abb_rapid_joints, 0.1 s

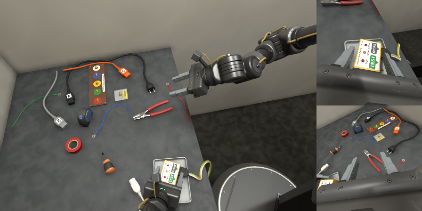R joints 32 25 -64 122 23 -76 -147, 549 -78 193, 80 24 -55, 28 -96 -1, 56. L joints 29 46 -51 94 -49 8 -150, 462 174 42, 12 -81 -58, -99 -15 0, 74. Torso joints 796. Base. Camera 350 376 849, 28 -46 -84, -90 -43 -7
T_ROB_R: MoveAbsJ [31.9,24.9,-63.8,122.2,23.3,-76.4,-147.3], vmax, fine, tool0;
T_ROB_R: g_MoveTo 56.2;
T_ROB_L: MoveAbsJ [29.4,45.6,-51.1,93.8,-48.8,8.2,-150.0], vmax, fine, tool0;
T_ROB_L: g_MoveTo 74.2;
Set_torso [795.5];
Set_base [0.0,0.0,0.0];

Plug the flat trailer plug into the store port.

T_ROB_R: MoveAbsJ [32.0,24.9,-63.9,122.2,23.5,-76.4,-147.3], vmax, fine, tool0;
T_ROB_L: MoveAbsJ [30.2,46.9,-50.1,97.0,-49.8,7.6,-147.1], vmax, fine, tool0;
T_ROB_L: g_MoveTo 79.2;
Set_base [0.3,0.0,0.0];
